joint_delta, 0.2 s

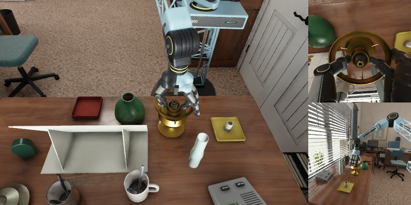R joints 50 51 50 100 -48 53 -64, 723 -178 167, 1 0 -100, 9 100 0, 49, tips 0 -36 176, 30 95 176, 0 37 179, -30 97 176. Torso joints 508. Camera 1240 -246 754, -66 -2 -75, -4 100 1

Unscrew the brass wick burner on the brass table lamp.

R471473451501547476704507t500494500i500505498m500504499r500505497
